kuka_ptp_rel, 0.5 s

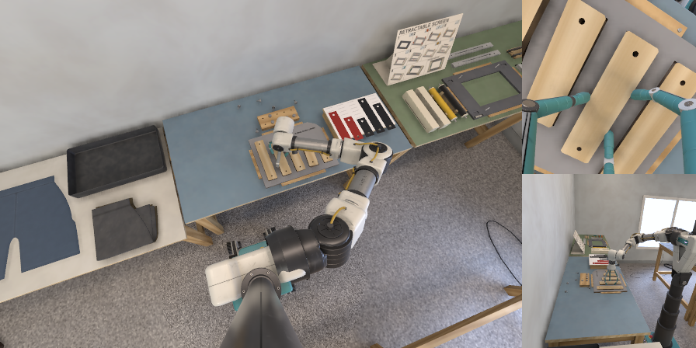R joints 60 56 -85 111 66 -77 -34, 501 -272 26, 0 0 -100, -1 100 0, 69, tips 0 -37 200, 38 20 199, -37 21 200. Torso joints 497. Base. Camera 30 -26 1136, 34 -11 -93, -30 -95 0

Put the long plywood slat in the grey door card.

PTP_REL {A1 0.17, A2 -0.02, A3 0.10, A4 0.07, A5 0.18, A6 -0.22, A7 0.01}
GRIP(73.1)
SET_thumb({thumb_x 0.0, thumb_y -14.8, thumb_z 2.1})
SET_index({index_x 5.3, index_y 8.6, index_z 1.0})
SET_middle({middle_x -6.1, middle_y 9.5, middle_z 1.0})
